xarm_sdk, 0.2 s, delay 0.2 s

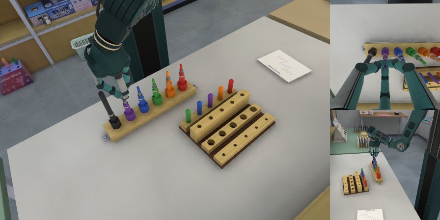R 316 -301 135, 0 0 -100, 55 83 0, 1, tips 0 -8 151, 9 5 151, -7 4 151. Camera 746 -411 546, -56 31 -77, 59 80 -11
arm.set_servo_cartesian([316.1, -300.9, 135.3, -179.9, 0.1, 146.3])
arm.set_gripper_position(6)
arm.move_thumb(0.0, -8.1, 151.4)
arm.move_index(8.7, 5.0, 151.3)
arm.move_middle(-7.2, 4.2, 151.1)

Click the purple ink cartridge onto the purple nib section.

arm.set_servo_cartesian([315.8, -300.4, 123.5, -179.9, 0.1, 146.3])
arm.set_gripper_position(29)
arm.move_thumb(0.0, 6.2, 142.7)
arm.move_index(-10.5, -6.0, 138.0)
arm.move_middle(11.8, -5.3, 138.1)
